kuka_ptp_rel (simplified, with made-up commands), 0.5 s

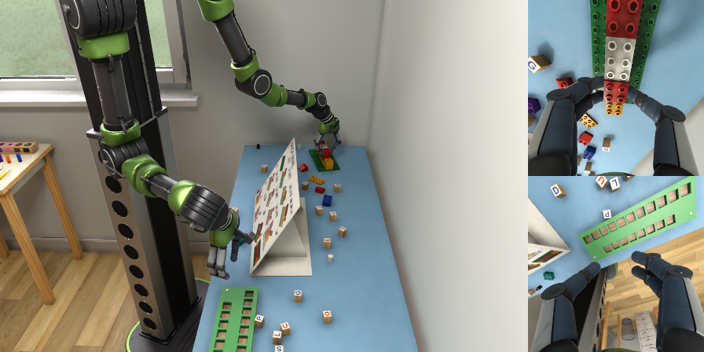R joints 23 -12 110 39 -111 77, 359 -266 957, 0 0 -100, 0 -100 0, 43, tips 0 -31 145, 12 30 147, -12 30 147. L joints 63 17 51 29 -39 130, 333 654 807, -5 -2 -100, 85 53 -5, 25, tips 0 21 144, 12 -21 146, -12 -21 146. Torso joints 802. Base. Camera 783 -926 1693, -37 77 -53, 91 41 -3

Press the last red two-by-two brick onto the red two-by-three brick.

R: PTP_REL {A1 -0.34, A2 0.07, A3 0.01, A4 -0.02, A5 0.12, A6 0.34}
R: GRIP(44.3)
L: PTP_REL {A1 -0.70, A2 4.46, A3 -9.69, A4 -0.29, A5 2.99, A6 -0.56}
L: GRIP(10.0)
